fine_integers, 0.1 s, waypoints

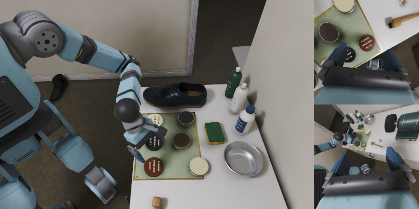R 564 -48 421, 13 88 -47, 89 -31 -34, 94. L 432 355 136, 44 5 -90, 9 -100 -1, 94. Camera 718 160 781, -49 42 -77, 70 71 -6
56427,-4833,42102,-18767,-10657,-7986,9400,43157,35515,13603,-30261,-1305,-7010,9400

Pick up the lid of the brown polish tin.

56439,-4821,42112,-18764,-10657,-7985,9400,43319,34910,8792,-30500,-1939,-5892,9400
